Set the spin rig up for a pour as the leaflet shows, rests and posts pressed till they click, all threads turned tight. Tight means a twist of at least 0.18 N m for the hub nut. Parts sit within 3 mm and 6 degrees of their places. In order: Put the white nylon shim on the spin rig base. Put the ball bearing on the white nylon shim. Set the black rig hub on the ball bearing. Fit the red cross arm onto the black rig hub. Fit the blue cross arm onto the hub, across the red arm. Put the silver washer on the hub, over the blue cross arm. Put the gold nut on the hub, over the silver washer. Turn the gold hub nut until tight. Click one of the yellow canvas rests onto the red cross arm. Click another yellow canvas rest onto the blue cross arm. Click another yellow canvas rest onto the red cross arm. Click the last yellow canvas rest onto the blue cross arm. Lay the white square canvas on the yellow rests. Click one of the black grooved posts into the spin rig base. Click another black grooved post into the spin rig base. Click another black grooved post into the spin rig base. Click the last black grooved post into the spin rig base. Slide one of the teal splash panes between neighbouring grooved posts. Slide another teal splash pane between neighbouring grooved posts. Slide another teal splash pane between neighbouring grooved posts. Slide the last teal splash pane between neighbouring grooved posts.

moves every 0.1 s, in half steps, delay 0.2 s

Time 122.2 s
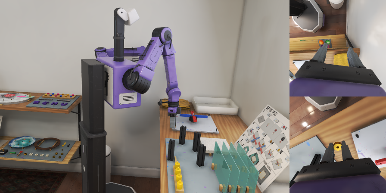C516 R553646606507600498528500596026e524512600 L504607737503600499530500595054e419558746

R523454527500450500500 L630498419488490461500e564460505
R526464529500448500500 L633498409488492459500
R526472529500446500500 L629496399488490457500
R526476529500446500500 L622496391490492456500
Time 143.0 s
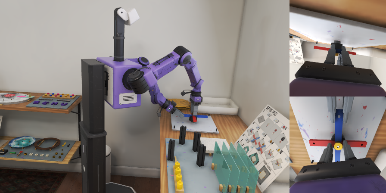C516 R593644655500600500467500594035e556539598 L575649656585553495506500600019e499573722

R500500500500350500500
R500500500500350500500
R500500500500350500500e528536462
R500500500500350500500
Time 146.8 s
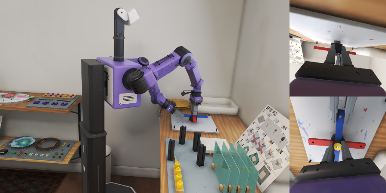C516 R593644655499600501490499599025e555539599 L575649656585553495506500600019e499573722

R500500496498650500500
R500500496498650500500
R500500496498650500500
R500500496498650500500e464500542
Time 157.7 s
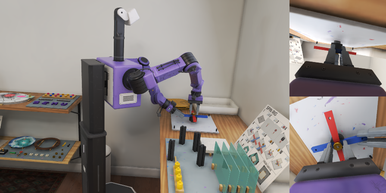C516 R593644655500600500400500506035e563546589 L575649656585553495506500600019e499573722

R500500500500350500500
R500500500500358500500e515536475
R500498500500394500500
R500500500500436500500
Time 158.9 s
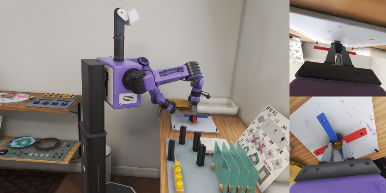C516 R593644655500600500464500407025e567556582 L575649656585553495506500600019e499573722

R500500498500508500500
R500500498500544500500
R500500498500586500500
R500500498500622500500e489470519
R500500500500640500500
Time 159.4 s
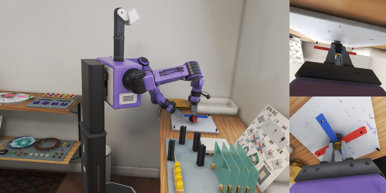C516 R593644655500600500456500410025e567555582 L575649656585553495506500600019e499573722

R500500500500648500500
R500500500500650500500e482464529
R500500500498650500500
R500500500498650500500
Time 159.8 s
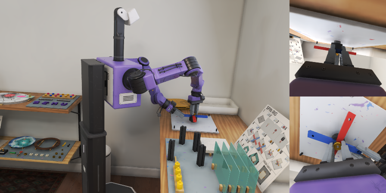C516 R593644655500600500408500461025e565550585 L575649656585553495506500600019e499573722

R500500500498650500500e476468535
R500500498500652498500
R500500498500652498500
R502500498498650498500
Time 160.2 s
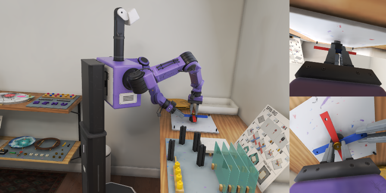C516 R593644655499600500411499546025e561544592 L575649656585553495506500600019e499573722

R502498498498650500500e470476542
R502498498498650500500
R502498498498650500500
R502498498498650498500
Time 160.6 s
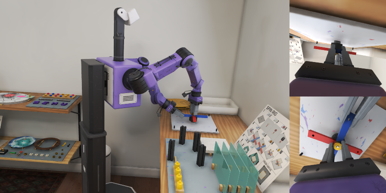C516 R593644655499600500470499595025e556540597 L575649656585553494507500600019e499573722

R502498498498650498500
R502498498498650498500e464486544
R502498498498650500500
R502498496498650500500
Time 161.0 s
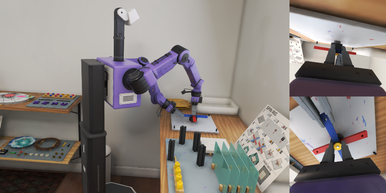C516 R593644655500600501546500589025e551537604 L575649656585553494507500600019e499573722

R500498496498650500500
R500498496498652500500
R500498496498652500500
R500498496498644500500
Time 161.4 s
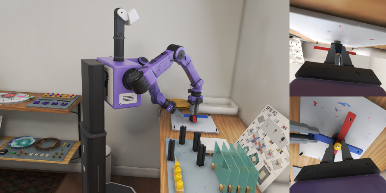C516 R593644655500600501595500530025e545536610 L575649656585553494507500600019e499573722

R500498496498606500500
R500498496498564500500
hold
hold
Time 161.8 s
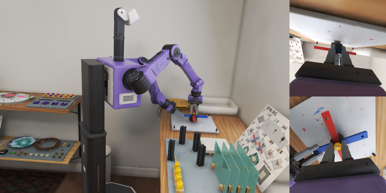C516 R593644655500600501596500471025e541536615 L575649656584553494507500600019e499573722

hold
hold
R500498496498498500510
hold
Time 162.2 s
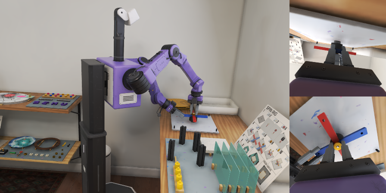C516 R593644655500600501593500463025e540536616 L575649656585553494507500600019e499573722

hold
hold
R498500502500492502500
R498500502500456502500
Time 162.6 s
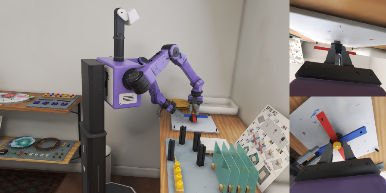C516 R593644654500600500593500463035e540536616 L575649656585553495506500600019e499573722

R498500500500412500500e525496473
R500500500500378500500
R500500500500358500500
R500500500500352500500
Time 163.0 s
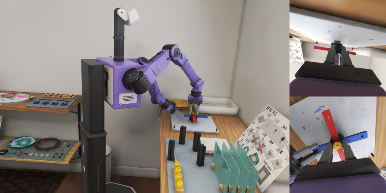C516 R593644655500600500600500496035e543536613 L575649656585553495506500600019e499573722

R500500500500350500500
R500500500500350500500
R500500500500350500500e540510454
R500498500500350500500
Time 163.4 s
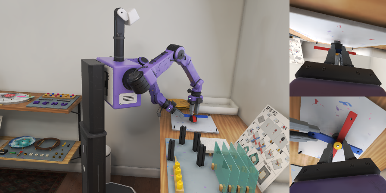C516 R593644655500600500581500559035e547536609 L575649656585553495506500600019e499573722

R500498500500350500500
R500500500500350500500
R500500500500350500500
R500500500500350500500e536526454
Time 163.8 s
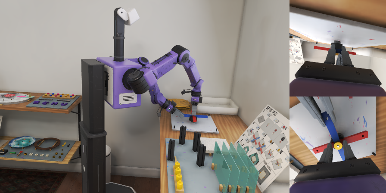C516 R593644655500600500515500599035e552537602 L575649656585553495506500600019e499573722

R500500500500350502500
R500500500500350500500
R502498500500350500500
R502498500500350500500
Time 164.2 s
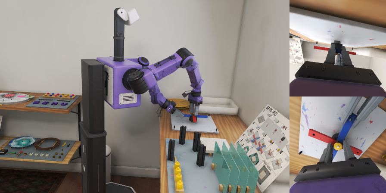C516 R593644655500600500433500574035e559542594 L575649656585553495506500600019e499573722

R500500500500352500500e528536462
R500500500500352500500
R500500498500350500500
R500500498500350500500
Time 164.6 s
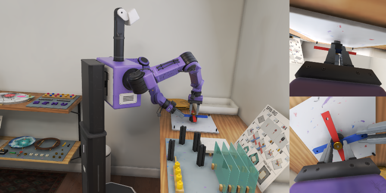C516 R593644655500600500401500515035e562545590 L575649656585553495506500600019e499573722

R500500500500350500500e518538469
R500500500500350500500
R500500500500358500500
R500500500500394500500
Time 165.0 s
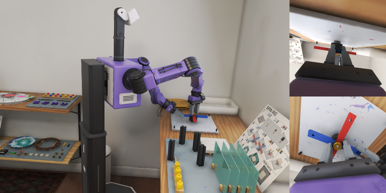C516 R593644655500600500425499433035e566552584 L575649656585553495506500600019e499573722

R500500500500436500500
hold
hold
hold
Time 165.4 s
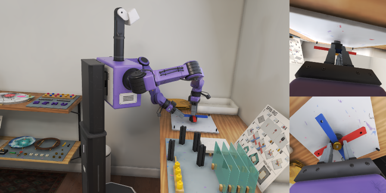C516 R593644655500600499463499407035e567555583 L575649656585553495506500600019e499573722

hold
R500498500502500500465
hold
hold
hold
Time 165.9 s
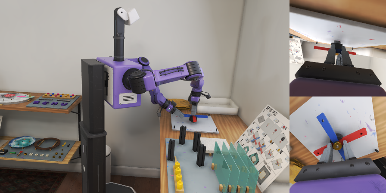C516 R593644655500600500464500407025e567555582 L575649656585553495506500600019e499573722

R500500500500508500500
R500500500500542500500e498496504
R500500500500584500500
R500500500500620500500
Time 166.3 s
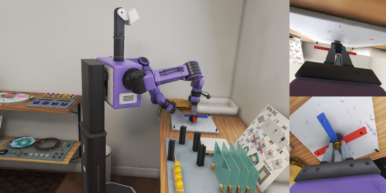C516 R593644655500600500463500407025e567555582 L575649656585553495506500600019e499573722

R500500500500638500500e485466521
R500500500500644500500
R500500500500646498500
R500500498498646498500e480464529
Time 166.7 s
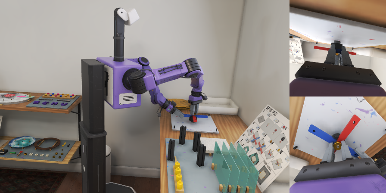C516 R593644655499600500418499443025e566552584 L575649656585553495506500600019e499573722

R500498498498646498500
R500498500498646498500
R500498500498644498500
R502498498498624498500e478474531
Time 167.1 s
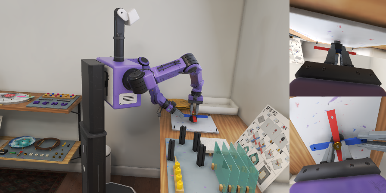C516 R593644655499600500403499525025e562546590 L575649656585553494506500600019e499573722

R502498498498598498500
R502498498500562498500
hold
hold
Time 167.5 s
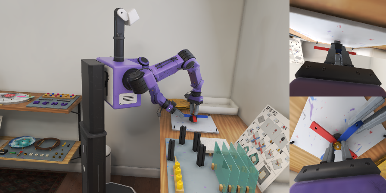C516 R593644655499600500432499573025e559542594 L575649656585553494507501600019e499573722

R502498498498506500500
hold
hold
hold
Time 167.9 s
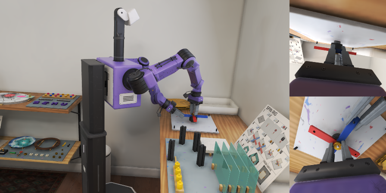C516 R593644655499600501437499577025e559542594 L575649656585553494507500600019e499573722

hold
R502498498498538498500
R502498498498576498500
R502498498498610498500
R502498498498626500500
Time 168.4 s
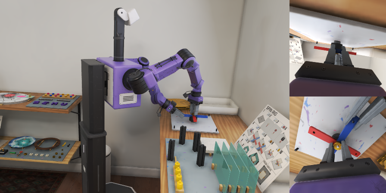C516 R593644655499600501448499585025e558541595 L575649656584553494506500600019e499573722

R502498498498632500500e472482538
R502498498498630500500
R502498498498616500500
R502498498498594500500
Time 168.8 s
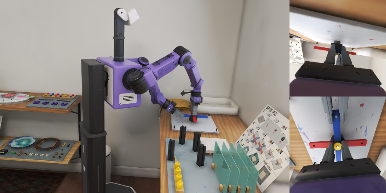C516 R593644655499600501511499599025e554538601 L575649656584553494507500600019e499573722

R502498498498562500500
hold
hold
hold
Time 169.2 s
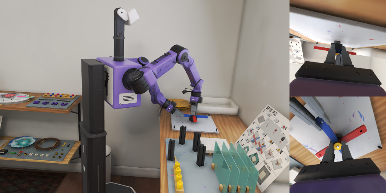C516 R593644655500600501549500587025e551537604 L575649656584553494507500600019e499572722

hold
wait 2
R502498496498502500515 L498498498500498498521
hold
hold
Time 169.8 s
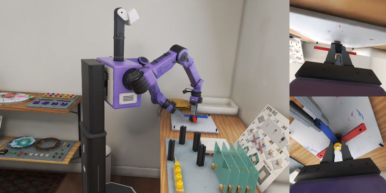C516 R593644655500600501550500586025e551537604 L575649656584553494507500600019e499572722

R498500500 L500500500
R498492500 L494496502
R498478502 L482488503
R502454494 L464478504
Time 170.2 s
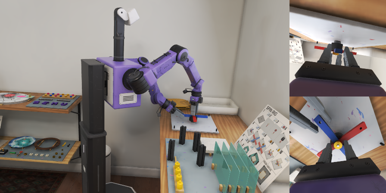C516 R593644654500600500551500586040e551537604 L575649656585553494506500600040e499573722

R505428484500502500500 L450468505
R516414459 L448458505
R528412426500506500500e492444430 L458448502
R540426392500508500500 L472426505502500502500
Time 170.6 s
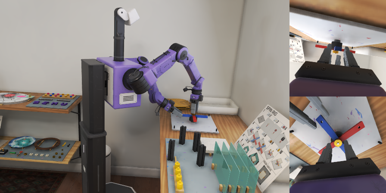C516 R593639654500600500551500586040e549534603 L571647657585553495506500600040e498572724

R545444365500510500500 L485400511502502504500
R544464351500512500500 L490380531503502510500
R538478344500512500500 L489372555503504516500
R528488342498512500500e499474402 L480380581503506524500
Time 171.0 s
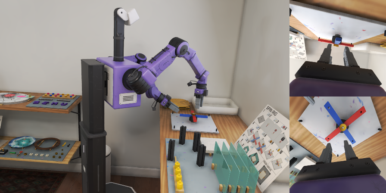C516 R598627641500600500554500584040e549525592 L565637657584553495506500600040e494565728

R520494341498512500500e495478402 L471394604504508530500
R514498339498510500500 L460412618504508536500
R505500337500510500500 L451430629504508538500
R497500338500510500500 L443444635504508540500
